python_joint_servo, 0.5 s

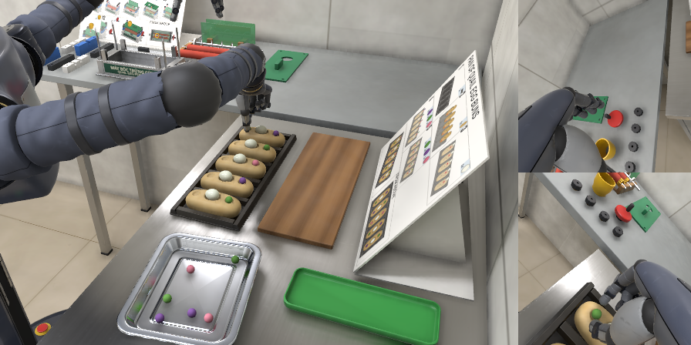R joints 107 17 -111 84 114 -40 -9, 566 56 50, 0 -1 -100, 38 93 -1, 12, tips 15 28 124, 15 65 125, 7 44 71, -10 41 63, -22 40 57. L joints 105 60 -65 109 82 -99 46, 501 280 254, 0 0 -100, -100 0 0, 96, tips 15 12 123, 21 -106 124, 4 -106 125, -13 -107 122, -28 -104 102. Torso joints 634. Camera 291 -941 605, 24 79 -56, 96 -30 -1
right.servo_j([1.863, 0.294, -1.934, 1.459, 1.984, -0.705, -0.158])
right.gripper.move(0.012)
right.move_thumb(0.015, 0.028, 0.124)
right.move_index(0.015, 0.065, 0.125)
right.move_middle(0.007, 0.044, 0.071)
right.move_ring(-0.010, 0.041, 0.063)
right.move_little(-0.022, 0.040, 0.057)
left.servo_j([1.828, 1.052, -1.136, 1.911, 1.423, -1.723, 0.807])
left.gripper.move(0.096)
left.move_thumb(0.015, 0.012, 0.123)
left.move_index(0.021, -0.106, 0.124)
left.move_middle(0.004, -0.106, 0.125)
left.move_ring(-0.013, -0.107, 0.122)
left.move_little(-0.028, -0.104, 0.102)
torso.move(0.634)

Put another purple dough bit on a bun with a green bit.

right.servo_j([1.928, 0.390, -1.916, 1.545, 2.032, -0.754, -0.199])
right.move_index(0.015, 0.066, 0.125)
right.move_middle(0.006, 0.044, 0.073)
right.move_ring(-0.010, 0.041, 0.065)
right.move_little(-0.022, 0.040, 0.058)
left.servo_j([1.828, 1.050, -1.137, 1.913, 1.422, -1.723, 0.811])
torso.move(0.635)
